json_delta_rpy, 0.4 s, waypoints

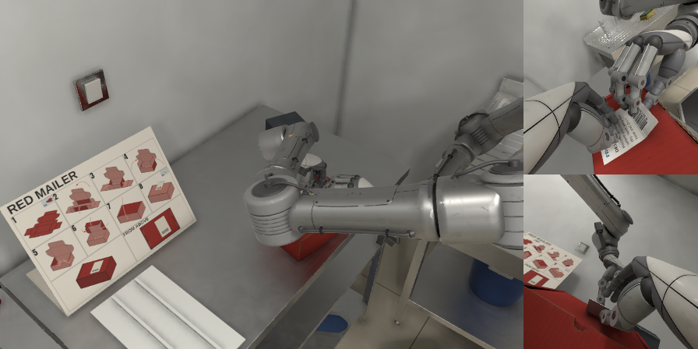R 519 -9 119, 83 20 -52, 53 1 85, 21, tips 15 30 134, 25 68 135, 6 67 135, -12 68 132. L 578 -21 98, -10 1 -100, 18 98 -1, 9, tips 17 -40 133, 24 -65 135, 7 -66 133, -11 -68 131. Base. Camera 68 854 1001, 48 -60 -64, -78 -62 1

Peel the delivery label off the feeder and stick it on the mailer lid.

{"right": {"position": {"x": -1.7, "y": -0.1, "z": -0.9}, "rotation": {"roll": -0.1, "pitch": 0.0, "yaw": 0.1}, "grip": 0.19, "thumb": {"thumb_x": 0.0, "thumb_y": 1.5, "thumb_z": 0.0}, "index": {"index_x": 0.0, "index_y": -0.5, "index_z": 0.1}, "middle": {"middle_x": 0.0, "middle_y": -0.2, "middle_z": -0.4}, "ring": {"ring_x": 0.0, "ring_y": -0.2, "ring_z": 0.0}}, "left": {"position": {"x": 0.2, "y": 2.6, "z": -4.9}, "rotation": {"roll": 0.4, "pitch": 0.4, "yaw": 0.2}, "grip": 0.15, "thumb": {"thumb_x": -1.1, "thumb_y": 4.3, "thumb_z": 1.2}, "index": {"index_x": 0.0, "index_y": -1.9, "index_z": 0.0}, "middle": {"middle_x": 0.0, "middle_y": -0.8, "middle_z": 1.6}, "ring": {"ring_x": -0.1, "ring_y": -1.1, "ring_z": 0.4}}}
